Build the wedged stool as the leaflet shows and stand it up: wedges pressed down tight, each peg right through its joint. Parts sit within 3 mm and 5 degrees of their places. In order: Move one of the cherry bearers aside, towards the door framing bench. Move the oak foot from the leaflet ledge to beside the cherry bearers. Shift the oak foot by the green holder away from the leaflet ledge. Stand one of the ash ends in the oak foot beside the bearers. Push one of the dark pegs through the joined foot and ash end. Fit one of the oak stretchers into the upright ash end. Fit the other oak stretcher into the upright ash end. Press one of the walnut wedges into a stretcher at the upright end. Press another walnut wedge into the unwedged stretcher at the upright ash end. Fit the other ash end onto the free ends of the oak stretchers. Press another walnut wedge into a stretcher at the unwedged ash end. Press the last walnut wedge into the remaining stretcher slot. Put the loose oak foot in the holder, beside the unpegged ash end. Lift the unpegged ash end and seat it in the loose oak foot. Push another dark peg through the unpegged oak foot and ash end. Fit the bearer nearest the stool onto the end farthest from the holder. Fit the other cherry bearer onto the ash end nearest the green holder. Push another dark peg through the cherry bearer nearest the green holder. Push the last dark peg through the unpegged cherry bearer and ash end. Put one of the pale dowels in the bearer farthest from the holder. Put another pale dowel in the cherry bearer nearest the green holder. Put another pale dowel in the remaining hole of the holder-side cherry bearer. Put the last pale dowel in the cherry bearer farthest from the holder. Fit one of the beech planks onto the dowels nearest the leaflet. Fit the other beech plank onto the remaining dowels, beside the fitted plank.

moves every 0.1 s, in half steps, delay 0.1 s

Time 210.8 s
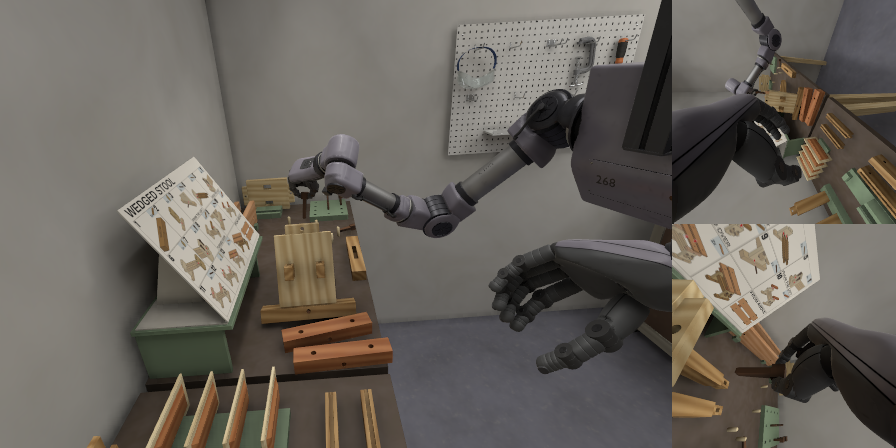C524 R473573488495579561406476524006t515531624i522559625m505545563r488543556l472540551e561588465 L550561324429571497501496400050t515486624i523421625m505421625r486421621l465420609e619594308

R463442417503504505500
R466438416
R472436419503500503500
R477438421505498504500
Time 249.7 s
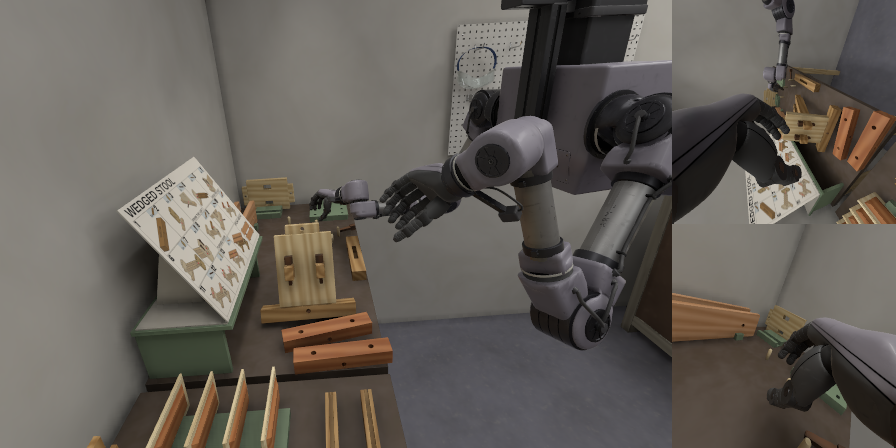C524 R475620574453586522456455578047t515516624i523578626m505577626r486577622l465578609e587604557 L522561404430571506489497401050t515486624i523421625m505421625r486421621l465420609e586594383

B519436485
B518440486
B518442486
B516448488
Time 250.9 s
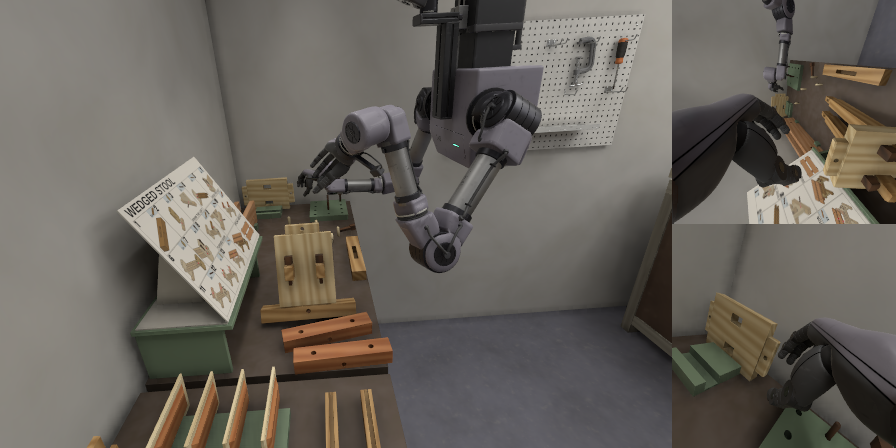C524 R457620639455585527463455581047t515516624i523578626m505577626r486577622l465578609e569604608 L489561465430571512480497402050t515486624i523421625m505421625r486421621l465420609e553594434

hold
hold
hold
hold
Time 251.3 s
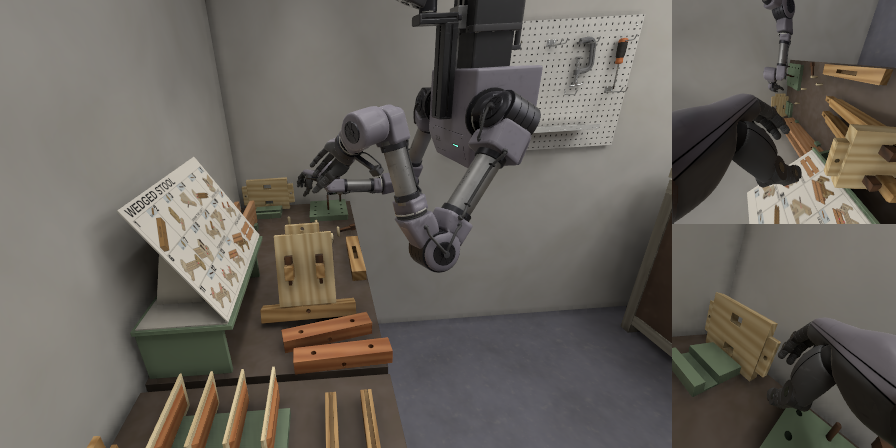C524 R457620639455585527463455581047t515516624i523578626m505577626r486577622l465578609e569604608 L489561465430571512480497402050t515486624i523421625m505421625r486421621l465420609e554594434

R500488500
R499478502497500503500
R499472507494502510500
R498474512490504518500
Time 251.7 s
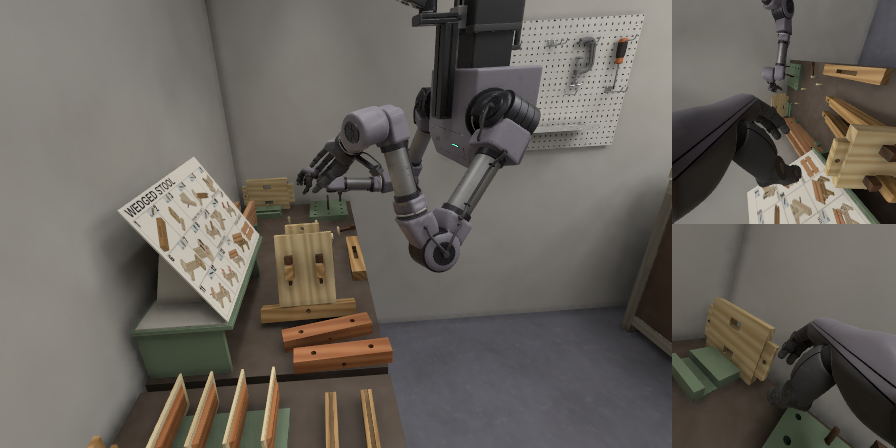C524 R457616640452584525466455583047t515516624i523578626m505577626r486577622l465578609e569603610 L489561465430571512480497402050t515486624i523421625m505421625r486421621l465420609e554594434

R497484516485506524500
R496494517481508529500
R497500519477506530500
R499502517477506530500
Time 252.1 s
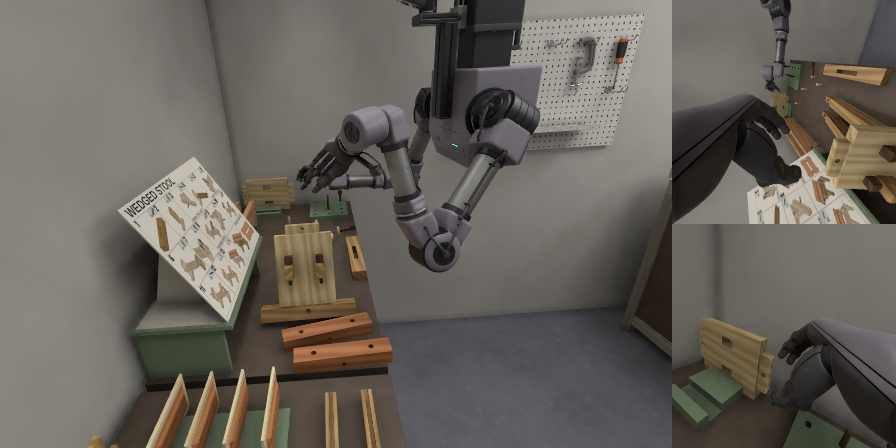C524 R455614643437576517478462590047t515516624i523578626m505577626r486577622l465578609e572601616 L489561465430571512480497402050t515486624i523421625m505421625r486421621l465420609e554594434

R500500516476506529500
R500500516476504529500
R501500517476504529500
R503500515474504528500
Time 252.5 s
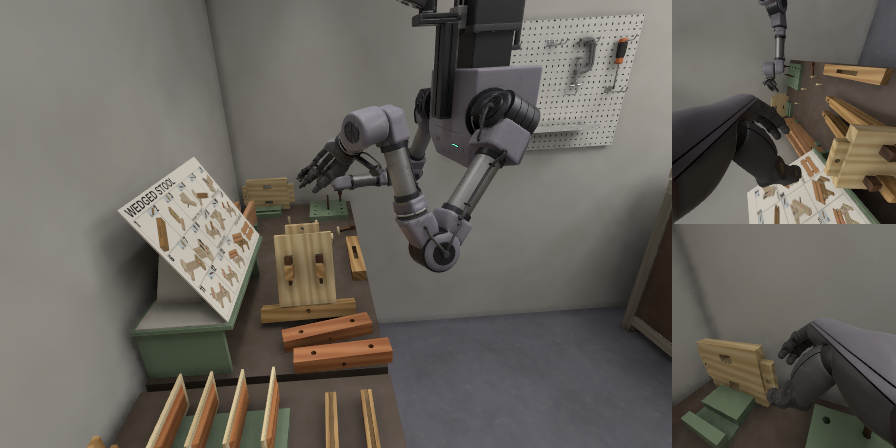C524 R455613646422562507489475596047t515516624i523578626m505577626r486577622l465578609e576598622 L489561465430571512480497402050t515486624i523421625m505421625r486421621l465420609e554594434

R503500515473504527500
R503502515471504525500
R503508521475502521500
R502516525479502516500
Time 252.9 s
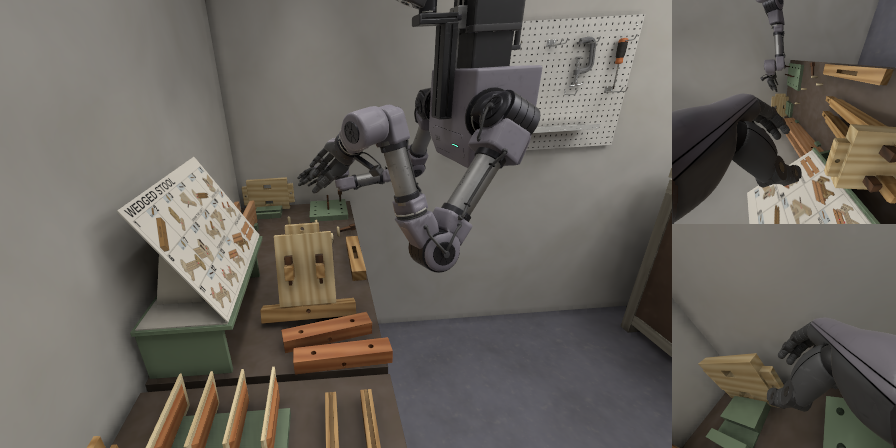C524 R455614650412547498494494600047t515516624i523578626m505577626r486577622l465578609e580594627 L489561465430571512480497402050t515486624i523421625m505421625r486421621l465420609e554594434

R501520527487502510500
R500520521
R500510513499500502500
hold
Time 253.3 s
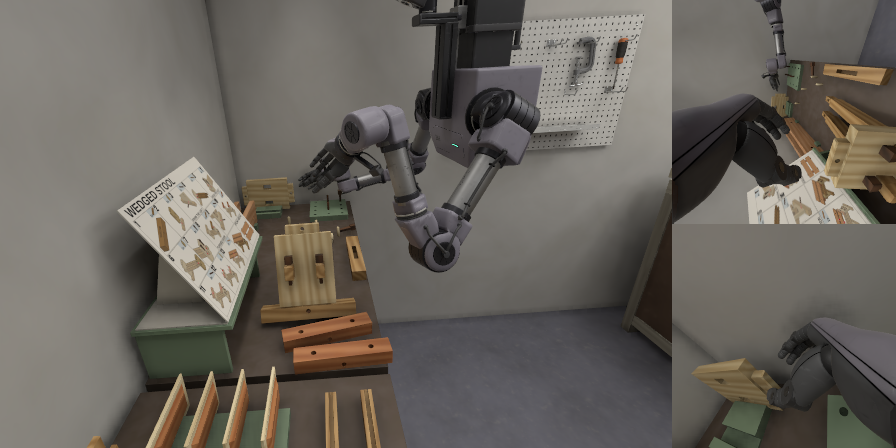C524 R455617654409542496495500600047t515516624i523578626m505577626r486577622l465578609e580593629 L489561465430571512480497402050t515486624i523421625m505421625r486421621l465420609e554594434

R500500500
hold
hold
hold
R493502499
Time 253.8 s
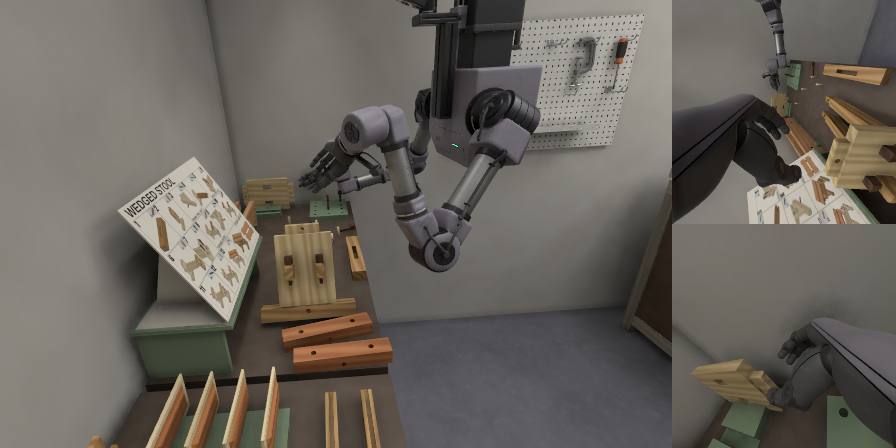C524 R455617654409542496495500600047t515516624i523578626m505577626r486577622l465578609e580593629 L489561465430571512480497402050t515486624i523421625m505421625r486421621l465420609e554594434

R484506500
R470514498
R459520497
R451524496
